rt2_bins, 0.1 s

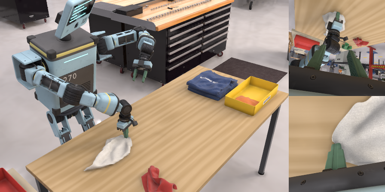R 450 50 14, -1 0 -100, 21 -98 0, 0. L 384 243 300, 28 -68 -68, 92 38 -1, 50. Base. Camera 1522 -909 1138, -59 62 -51, 73 68 -2

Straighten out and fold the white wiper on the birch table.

0 128 128 133 128 129 128 249 128 128 128 128 128 128 141 128 128 128
